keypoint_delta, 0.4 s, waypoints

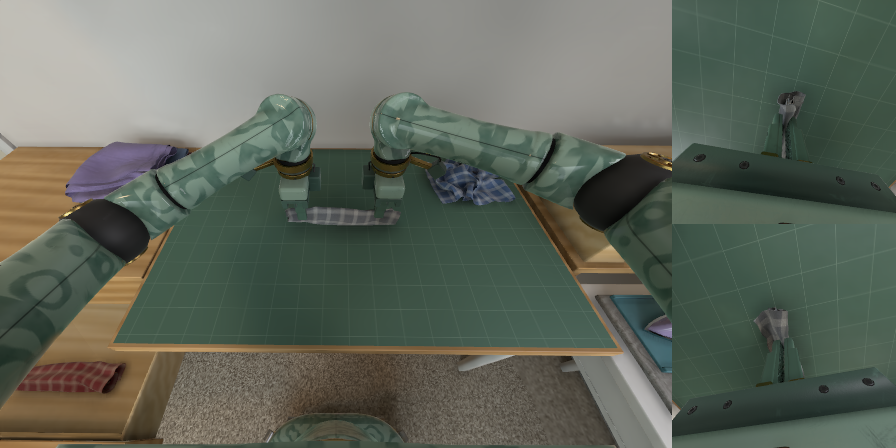R 95 414 365, -1 100 1, -1 1 -100, 4. L -74 415 362, 1 100 0, 0 0 100, 6. Base. Head 0 52. Camera 1281, 0 78 62, 100 0 0

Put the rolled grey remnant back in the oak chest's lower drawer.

R499409382501501495501501504 L500410382499500494499500503 B500500500 E500500
